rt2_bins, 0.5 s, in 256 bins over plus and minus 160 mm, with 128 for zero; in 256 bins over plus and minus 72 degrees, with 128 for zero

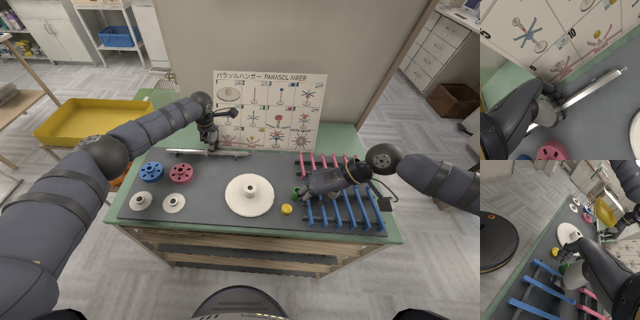R 403 -222 86, 0 0 -100, 7 100 0, 30, tips 15 24 124, 23 70 125, 6 69 125, -10 41 66, -22 39 60. L 643 106 44, -47 4 -88, -88 6 47, 10, tips 14 -35 124, 23 -60 126, 5 -60 125, -10 -40 61, -21 -40 55. Base. Head 0 51. Camera 127 0 628, 63 0 -78, 0 -100 0

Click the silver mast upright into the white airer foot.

0 128 128 128 128 128 128 176 128 128 128 128 128 128 128 128 128 128 128 128 128 128 128 128 129 166 128 128 128 255 128 128 128 128 128 128 128 128 128 128 128 126 127 127 125 128 128 128 128 128
